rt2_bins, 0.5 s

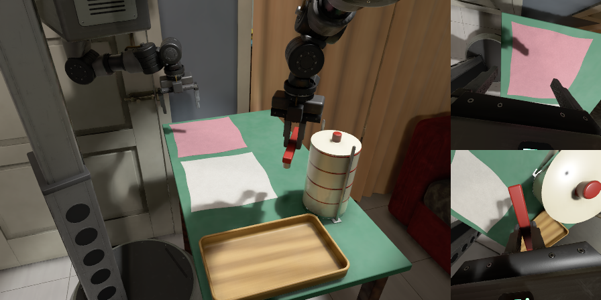R 352 -415 215, 0 0 -100, 55 -83 -1, 19. L 332 105 121, 9 0 -100, 90 -42 8, 110. Base. Camera -169 -852 625, 49 68 -54, 80 -60 -1

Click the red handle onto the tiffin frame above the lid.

0 171 108 170 127 129 200 254 128 128 128 128 128 128 0 128 128 128
